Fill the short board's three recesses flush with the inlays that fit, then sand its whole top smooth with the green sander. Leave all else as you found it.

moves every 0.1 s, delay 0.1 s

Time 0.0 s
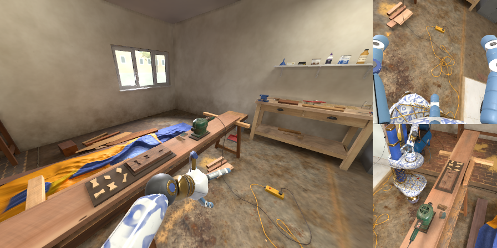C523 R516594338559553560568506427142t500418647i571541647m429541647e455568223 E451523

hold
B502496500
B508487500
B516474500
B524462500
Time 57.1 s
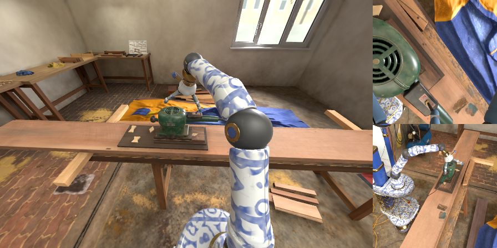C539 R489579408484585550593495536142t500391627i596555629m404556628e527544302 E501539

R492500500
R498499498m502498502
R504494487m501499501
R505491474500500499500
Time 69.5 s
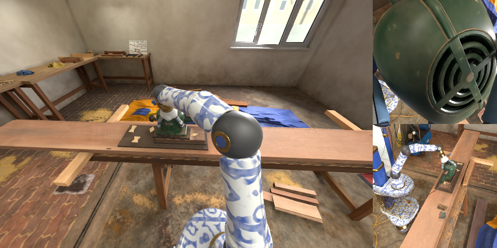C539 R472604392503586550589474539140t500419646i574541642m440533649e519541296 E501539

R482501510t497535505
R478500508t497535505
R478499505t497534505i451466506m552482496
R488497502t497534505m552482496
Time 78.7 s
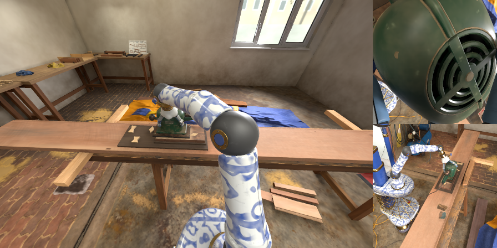C539 R471604395503587550588474539140t500419645i574541642m441533649e518542299 E501539

R476499502t497533505i445465504m550486496
R480498501t497532504i446463504
R492497500t497532504i446462504m552485496
R503496500t497532504
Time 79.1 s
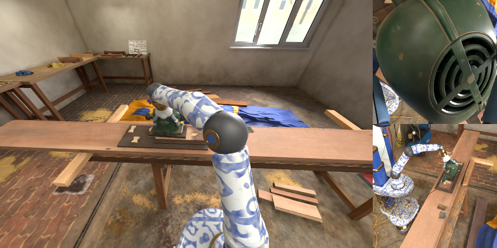C539 R465604395503587550588475539140t500422646i572544642m439534648e514545301 E501539

R514496499t497532504m553485495
R522497498t497533505
R525498499t497534505i444466504
R520500500t497534505
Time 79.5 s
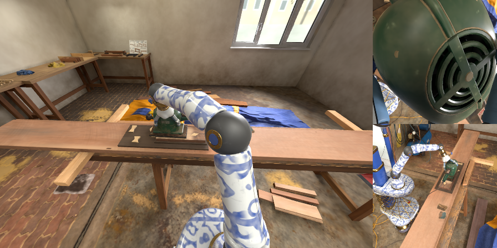C539 R468604395503587550588474539140t500419645i574540642m441533648e517543299 E501539

R508501500t497534505
R497501500t497534505
R487501501t497534505
R479500502t497534505m551485495
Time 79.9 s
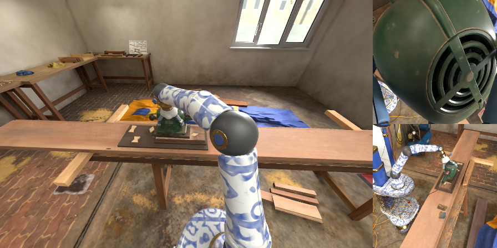C539 R471604395503587550588474539140t500419646i574541642m441533648e518542298 E501539

R476499502t497533505m550486496
R480498501t497533505i445463504m550486496
R492497500t497533505m551486496
R503496499t497533505m550486496
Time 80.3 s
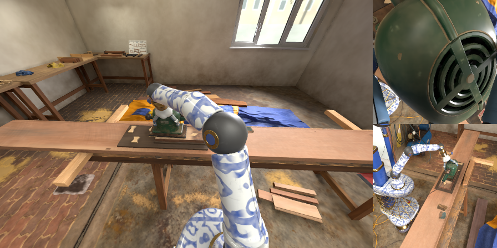C539 R465604395503587550589475539140t500421646i573544642m439534648e514545301 E501539

R514496498t496533505m552485495
R522497498t496533505e515491491
R524498499t496534505i444466504
R520500500t497534506
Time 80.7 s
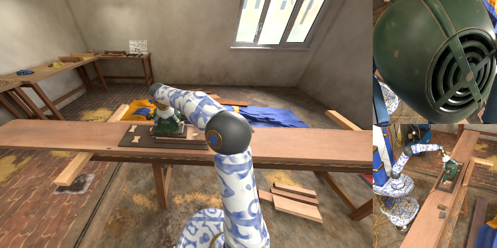C539 R468604395503587550588475539140t500419645i574540642m441533648e517543299 E501539

R507501500t497534505
R498501500t497534506i443467504
R488501501t497535506
R480501502t497534505
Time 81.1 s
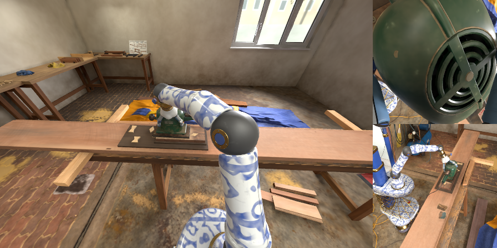C539 R471604395503587550588475539140t500419646i575541642m441533648e518543299 E501539

R477499502t497534505m549487496
R480498501t496533505i445462504
R492497500t496533505m551486496
R503496499t496533505
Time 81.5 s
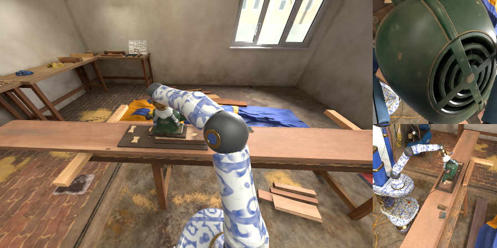C539 R465604395503587550589475539140t500421646i573544642m439534648e515545301 E501539

R514496499t496533505m552486496
R522497498t496533505m552486495
R524498499t496534505i444465504
R521499499t496534505i443466504
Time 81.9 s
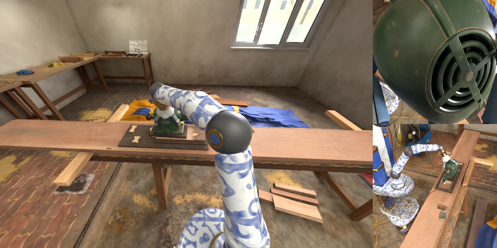C539 R468604395503587550588475539140t500419646i575540642m441533649e517543300 E501539

R515498500t496534505
R515496500t496535505
R522496499t496535506i443467504m550487495
R532496499t497535506
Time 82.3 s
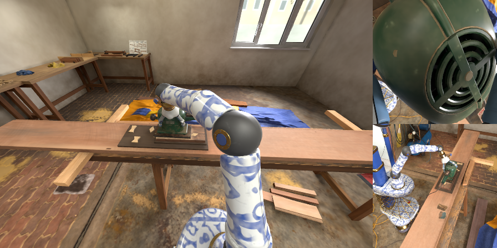C539 R474604395503587550588475539140t500418645i575540642m441532649e520542297 E501539

R541496498t497535506
R546496498t497535506
R548496498t497535506
R547496498t497535506
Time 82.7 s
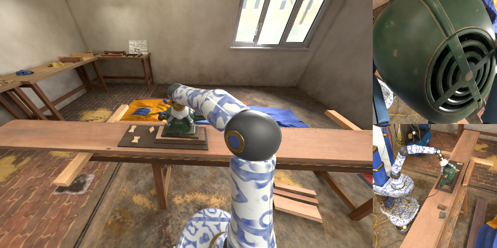C539 R488604394503587550588474539140t500418645i574540643m441532649e525538292 E501539

R541496498t497535506
R534496498t497536506m550488495
R522496498t497536506
Rt497536506
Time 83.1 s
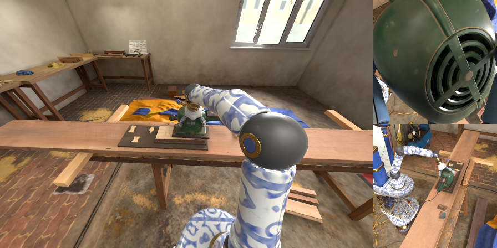C539 R503604394503587550588474539140t500418645i574540643m441532649e530536287 E501539

Rt497536505
Rt497536505m549488495
Rt497536505
Rt497536505i444466503
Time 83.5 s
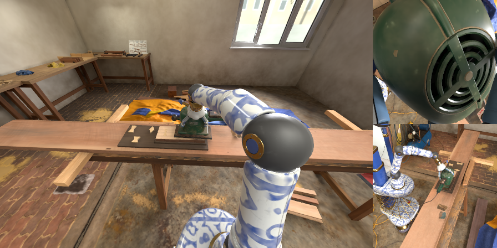C539 R505604393503587550588474539140t500418645i574541643m441532649e530536286 E501539

Rt497536505
Rt497536505
Rt497536505
R500496500t497536505
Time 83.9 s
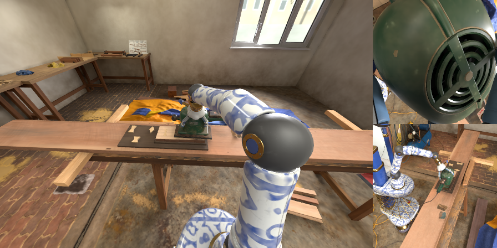C539 R505604393503587550588474539140t500418645i574541643m441532649e530536286 E501539

R496497500t497536505
R489497500t497536505
R480497501t497536506i444464504
R475498501t497535505m550487496
